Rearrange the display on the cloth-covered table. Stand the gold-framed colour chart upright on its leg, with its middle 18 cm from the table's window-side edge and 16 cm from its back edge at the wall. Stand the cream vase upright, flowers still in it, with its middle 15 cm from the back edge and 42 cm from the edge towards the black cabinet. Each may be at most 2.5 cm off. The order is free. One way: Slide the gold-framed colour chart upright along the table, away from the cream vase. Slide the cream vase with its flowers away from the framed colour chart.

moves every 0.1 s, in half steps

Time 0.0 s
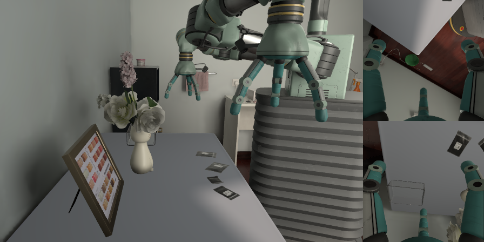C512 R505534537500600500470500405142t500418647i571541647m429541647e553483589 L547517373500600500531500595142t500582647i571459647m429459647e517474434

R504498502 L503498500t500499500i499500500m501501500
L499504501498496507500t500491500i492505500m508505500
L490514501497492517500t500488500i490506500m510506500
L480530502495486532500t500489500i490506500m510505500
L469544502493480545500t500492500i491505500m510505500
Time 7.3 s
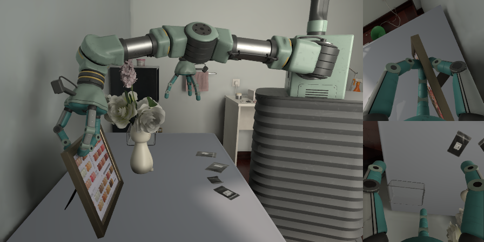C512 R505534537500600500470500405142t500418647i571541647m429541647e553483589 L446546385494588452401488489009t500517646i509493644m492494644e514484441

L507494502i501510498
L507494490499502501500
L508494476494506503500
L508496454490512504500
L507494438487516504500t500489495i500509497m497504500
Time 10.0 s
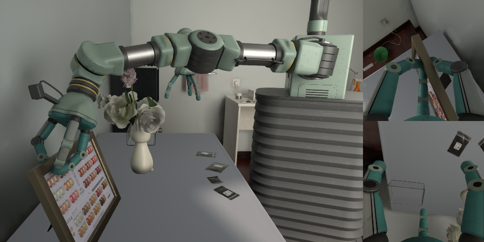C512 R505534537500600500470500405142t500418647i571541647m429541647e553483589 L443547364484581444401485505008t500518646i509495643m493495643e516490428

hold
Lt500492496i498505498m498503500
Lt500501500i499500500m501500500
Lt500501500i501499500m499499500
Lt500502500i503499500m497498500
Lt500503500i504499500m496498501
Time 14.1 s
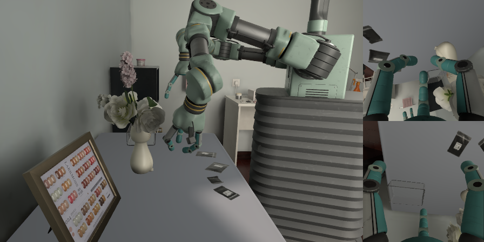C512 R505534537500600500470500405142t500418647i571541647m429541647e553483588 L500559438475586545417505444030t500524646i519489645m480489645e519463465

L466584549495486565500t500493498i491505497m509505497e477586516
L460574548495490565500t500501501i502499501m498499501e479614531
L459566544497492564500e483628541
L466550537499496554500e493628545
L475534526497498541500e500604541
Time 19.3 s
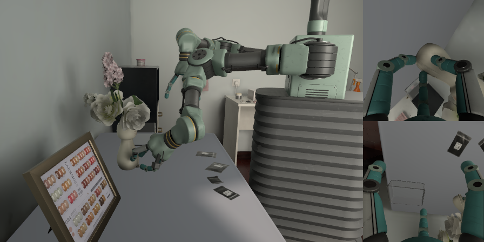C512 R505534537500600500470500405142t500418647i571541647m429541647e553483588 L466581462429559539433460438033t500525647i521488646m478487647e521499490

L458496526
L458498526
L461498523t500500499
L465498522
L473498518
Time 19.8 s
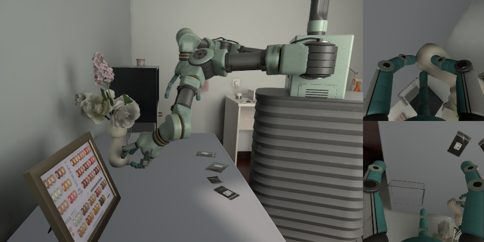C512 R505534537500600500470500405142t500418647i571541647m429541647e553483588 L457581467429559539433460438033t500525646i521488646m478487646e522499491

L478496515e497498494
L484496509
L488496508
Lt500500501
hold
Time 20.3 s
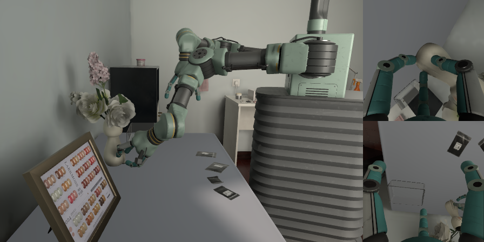C512 R505534537500600500470500405142t500418647i571541647m429541647e553483589 L452581470429559539433460438033t500525646i521488646m478488646e522498491

hold
hold
L517496492
L533494483
L553490472
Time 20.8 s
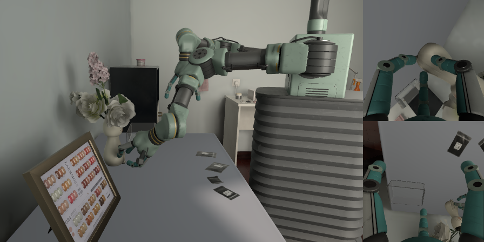C512 R505534537500600500470500405142t500418647i571541647m429541647e553483589 L455581469429559539433460438033t500525647i521488646m478488646e522498491

L566480462499500499500e496490493
L578458454499500496500e493468493
Re499502496 L581434448496500493500t500504500i504498500m497498500e495446491
L579412450496500490500t500513500i512494500m489493500e497426489
L572398454495500489500t500520500i518490500m482489500e503408494
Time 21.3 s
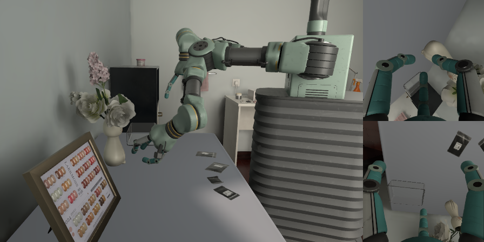C512 R505534537500600500470500405142t500418647i571541647m429541647e553483588 L470571459431562537431461439042t500529647i525486646m475486646e521490490

L556384463493498487500t500525500i522487500m478487500e513394499
L538372473492498486500i517490500m483490500e525386509
L516364485492498486500e538386519
L503362494493498484500e547394527
L489362503493498484500e552406528
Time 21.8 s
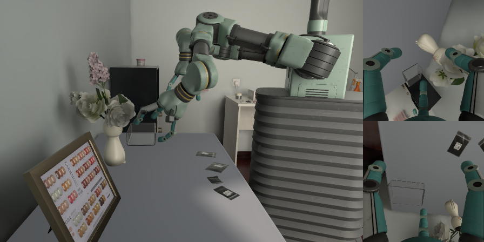C512 R505534537500600500470500405142t500418647i571541647m429541647e553483588 L478545453437571533429465439092t500554647i547473647m453473647e527466492

L477362508492500486500t500501500
L466366513492500486500
L456370517493498487500
L446378524493498487500
L435384531495498489500
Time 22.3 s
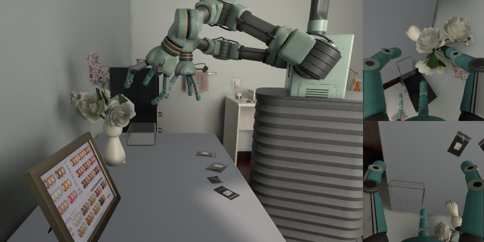C512 R505534537500600500470500405142t500418647i571541647m429541647e553483588 L470516456445579528426470440093t500555647i547473647m453473647e537451497

L427388533495498489500
L423392535495498489500
L421396536493498490500e484492466
L421402536493498490500e474498453
L420428537496498493500
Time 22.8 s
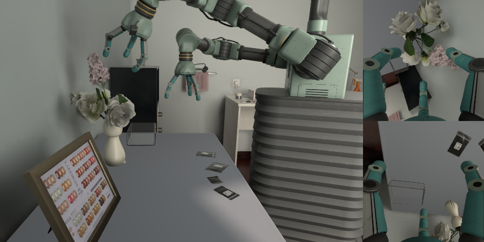C512 R505534537500600500470500405142t500418647i571541647m429541647e553483589 L453494463453585523424474441093t500555647i547473647m453473647e537448493

L424460536497498494500
L437496532
L454512524
L477512514
L493502507
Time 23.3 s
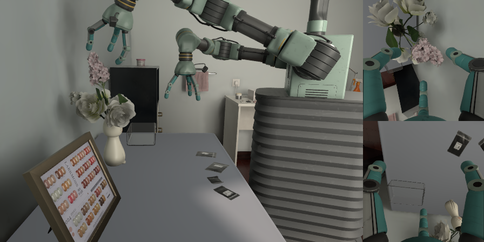C512 R505534537500600500470500405142t500418647i571541647m429541647e553483589 L439491469456587522423476441093t500555647i547473647m453473647e529454485

hold
hold
hold
L498506504
L494516505
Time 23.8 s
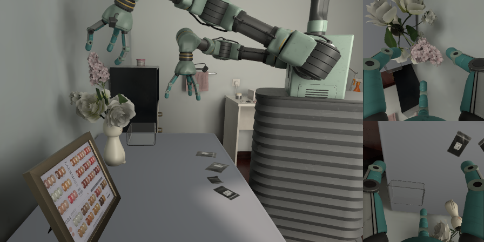C512 R505534537500600500470500405142t500418647i571541647m429541647e553483589 L439491470455587522423475441093t500555647i547473647m453473647e529454485

L490528510
L486534511
L483538511
L481538512
L483536511
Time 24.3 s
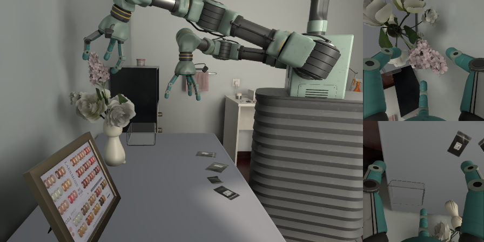C512 R505534537500600500470500405142t500418647i571541647m429541647e553483589 L435499472455587522423475441093t500555647i547473647m453473647e527459485

L484536509
L487530510
L490524507
hold
hold
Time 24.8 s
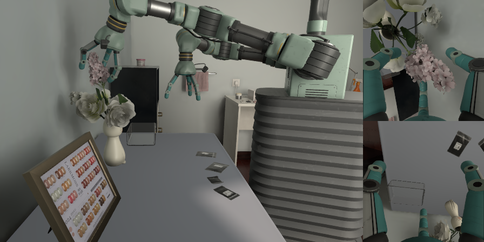C512 R505534537500600500470500405142t500418647i571541647m429541647e553483589 L431506474455587522423475441093t500555647i547473647m453473647e524464484

hold
Lt500496500i496502500m504502500
Lt500488500i489506500m510506500
Lm510506500
Lt500489500i490506500m510506500
Lt500488500i490506500m510506500
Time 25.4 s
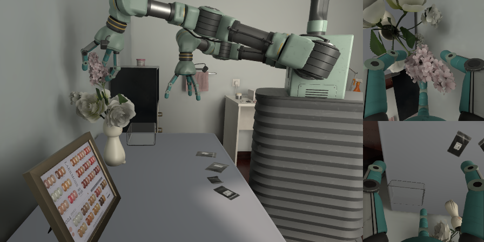C512 R505534537500600500470500405142t500418647i571541647m429541647e553483589 L431506474455587522423475441070t500543647i537479647m462478647e524464484

Lt500488500i490506500m510506500
Lt500487500i489506500m510506500
Lt500498500i496502500m505503500
Lt500499499i498501499m503501499
hold
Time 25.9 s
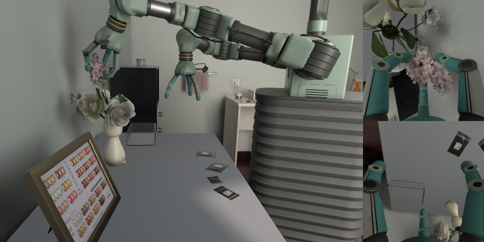C512 R505534537500600500470500405142t500418647i571541647m429541647e553483589 L431506474455587522423475441054t500534647i530482647m468482647e524464484

Li499501499
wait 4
L506498500
hold
hold
hold
L503498500499498501500
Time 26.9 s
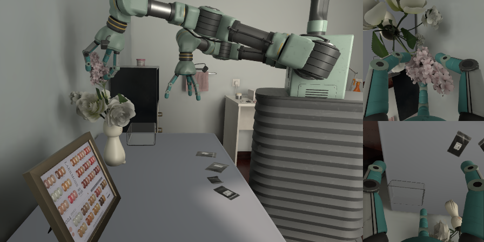C512 R505534537500600500470500405142t500418647i571541647m429541647e553483589 L432506474455587522423475441055t500534647i531482647m468482647e524464485

L503498500499494501500
L506498500497488500500
L506496500497482500500
L506496500497476500500
L506496500496470501500
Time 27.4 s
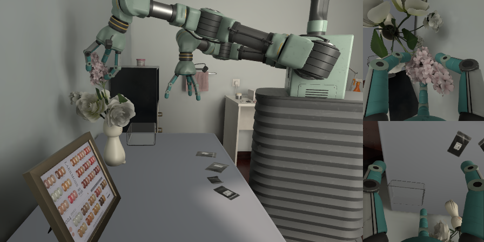C512 R505534537500600500470500405142t500418647i571541647m429541647e553483589 L432506473453587516430474434055t500534647i531482647m468482647e525465488

L507498502494468500500
L508496500494464500500
L508498500494462500500
L508498500494462500500
L507498502493462498500i497500499
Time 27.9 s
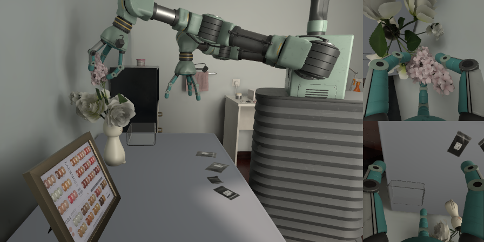C512 R505534537500600500470500405142t500418647i571541647m429541647e553483589 L433506473451587498452471417055t500534647i531482647m468482647e527469494

L506498500493462498500
L506498500494464500500
L506498500494468500500
L506498500494472500500
L504496502496476501500
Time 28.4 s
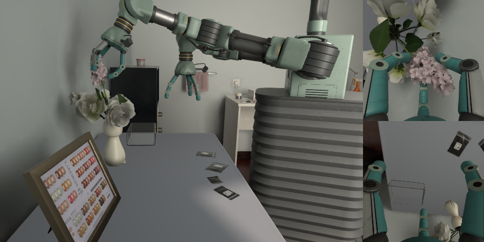C512 R505534537500600500470500405142t500418647i571541647m429541647e553483589 L433506473455587482474468409054t500534647i530482646m468482647e527472496

L506498500497482500500
L506498500499488499500
Li499501500
L504498499500498500500
hold
hold
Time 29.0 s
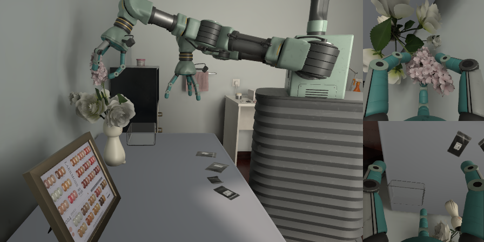C512 R505534537500600500470500405142t500418647i571541647m429541647e553483589 L433506472457587478481467408054t500534647i530482646m468482647e527473496

L503498500i498500500
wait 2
Lt500499500i499500500m502501499
Lt500499500m501500500
Lt500501500i501500500m499500500
Lt500503500i502499500m498499500
Lt500504500i504498500m497498500
Lt500505500i504497500m496497500
Lt500512500i510494500m491494500
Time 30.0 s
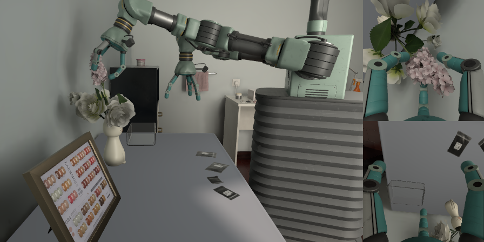C512 R505534537500600500470500405142t500418647i571541647m429541647e553483589 L433506473457587478480467408062t500538647i533481646m465480647e527474495

Lt500515500i512493500m489493500
Li511494500
hold
Li503499500m498499500
hold
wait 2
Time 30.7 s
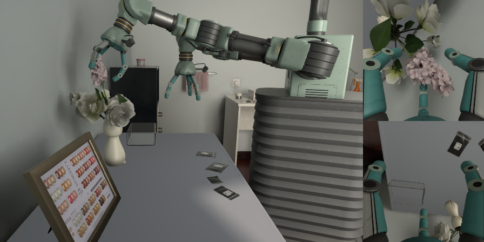C512 R505534537500600500470500405142t500418647i571541647m429541647e553483589 L433506473456587478480467408089t500552647i546474647m454473647e527474495

L510486502t500509500i507496500m493496500
L517472506t500517500i515491500m486492500
L527454511t500524500i521488500m480488500
L532442514t500516500
L536432515t500509499m491495499
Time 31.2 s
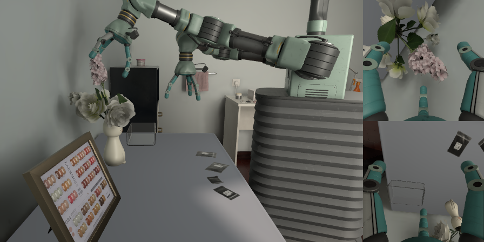C512 R505534537500600500470500405142t500418647i571541647m429541647e553483589 L437498474456587478480467408137t500576647i566462647m434462647e529470498

L539430515t500503499e520460509
L545430510500502500500
L554436499500506500500
L561456480500512500500e525490529
L566474465499516499500e506532527
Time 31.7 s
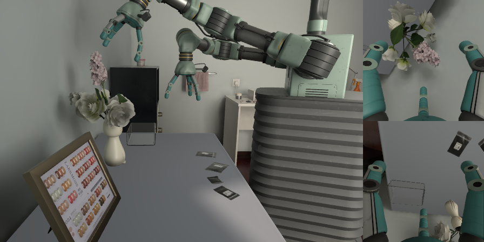C512 R505534537500600500470500405142t500418647i571541647m429541647e553483589 L446486475455587480477467408140t500578646i568461647m433461647e536462503

L565488455499520499500e491566520
L572490448500524500500e483570511
L579492441500528500500e484554504
L582492439500528500500e489534500
L577492444500526500500e492512494
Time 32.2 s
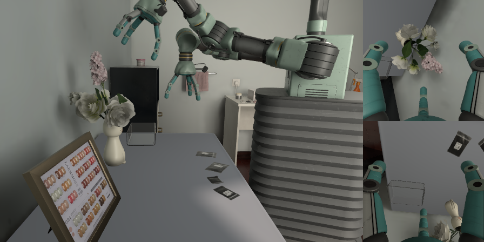C512 R505534537500600500470500405142t500418647i571541647m429541647e553483588 L464484463452587489460467415140t500578646i568461647m433461647e535473507

L558494456500520500500e495502494
L540496470499514499500e496496493
L523498484e496500496
hold
hold
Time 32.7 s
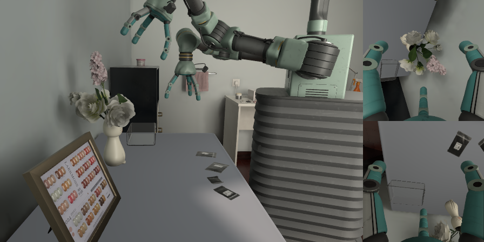C512 R505534537500600500470500405142t500418647i571541647m429541647e553483589 L470484458452587492453467418140t500578646i568461647m433461647e534473507

R503498500
hold
hold
hold
hold
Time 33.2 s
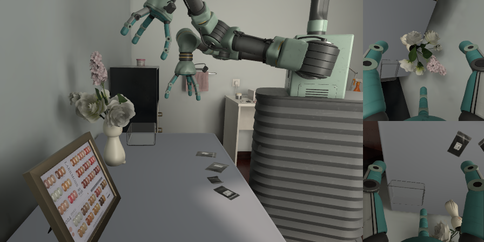C512 R505534537500600500470500405142t500418647i571541647m429541647e553483589 L470484458452587492453467418140t500578646i568461647m433461647e534473507

hold
hold
hold
hold
hold
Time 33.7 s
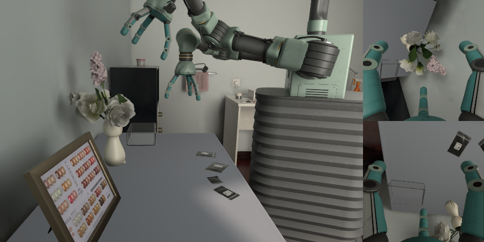C512 R505534537500600500470500405142t500418647i571541647m429541647e553483589 L470484458452587492453467418140t500578646i568461647m433461647e534473507

done
